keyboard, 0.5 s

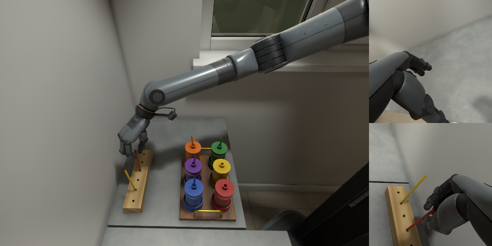R -170 524 410, -6 100 -6, -72 -8 -69, 11, tips 17 33 124, 25 61 125, 6 61 124, -13 41 66. L 282 383 -30, 0 100 0, 87 0 49, 96, tips 17 13 122, 29 -106 123, 6 -107 125, -18 -107 121. Base. Camera 686, 0 69 73, 100 1 0

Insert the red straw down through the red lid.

R> a1 f7 w1 x11 thumb 0 7 0 index -1 -7 0 middle 0 -7 0
